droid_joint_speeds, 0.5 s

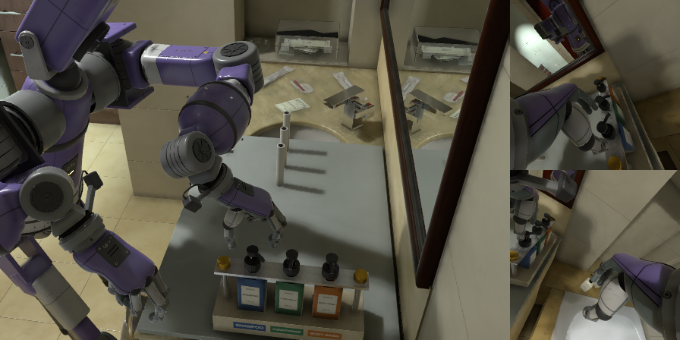R joints 150 82 -108 132 75 -74 52, 441 -280 277, 0 1 -100, 100 0 0, 50, tips 15 14 124, 24 79 125, 6 79 125, -10 40 66. L joints 127 6 -95 93 66 -103 116, 524 -45 232, 1 0 -100, -85 -53 -1, 60, tips 15 -9 124, 23 -84 125, 6 -84 125, -10 -40 66. Torso joints 413. Base. Camera 826 -669 921, -34 72 -60, 90 43 0

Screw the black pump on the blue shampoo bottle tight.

[0.00, 0.00, 0.00, 0.00, 0.00, 0.00, 0.00, 0.48, 0.000, 0.000, 0.000, 0.000, 0.000, 0.000, 0.000, 0.000, 0.000, 0.000, 0.000, 0.000, -0.07, 0.00, -0.04, 0.01, -0.06, 0.04, 0.04, 0.48, 0.000, -0.011, 0.000, 0.000, 0.012, 0.000, 0.002, 0.010, 0.000, 0.000, 0.000, 0.000, 0.000, 0.000, 0.000, 0.000]
